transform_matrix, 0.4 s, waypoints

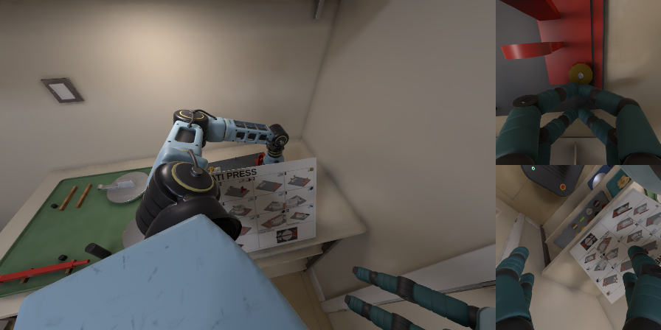R 262 -30 1157, 1 39 -92, -48 81 34, 112, tips 19 -66 131, 19 66 131, -19 66 131, -19 -66 131. L 436 447 858, 0 0 -100, 95 -32 0, 0, tips 17 6 128, 19 -7 127, -19 -6 131, -19 6 131. Base. Head 60 46. Camera 91 66 1439, 35 61 -71, 87 -50 0
right matrix: -0.878 -0.479 0.006 0.262 -0.438 0.808 0.393 -0.030 -0.193 0.343 -0.919 1.157; gripper: 0.112; thumb: 0.019 -0.066 0.131; index: 0.019 0.066 0.131; middle: -0.019 0.066 0.131; ring: -0.019 -0.066 0.131
left matrix: 0.321 0.947 0.002 0.436 0.947 -0.321 -0.001 0.447 -0.001 0.002 -1.000 0.858; gripper: 0.000; thumb: 0.017 0.006 0.128; index: 0.019 -0.007 0.127; middle: -0.019 -0.006 0.131; ring: -0.019 0.006 0.131
base: 0.000 0.000 0.000
head: 1.047 0.798

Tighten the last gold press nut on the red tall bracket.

right matrix: -0.878 -0.479 0.006 0.263 -0.438 0.809 0.392 -0.028 -0.193 0.342 -0.920 1.157
left matrix: 0.510 0.860 0.003 0.432 0.860 -0.510 0.001 0.456 0.003 0.002 -1.000 0.855; gripper: 0.004; thumb: 0.019 0.006 0.131; index: 0.019 -0.014 0.130; middle: -0.019 -0.004 0.131; ring: -0.019 0.005 0.131
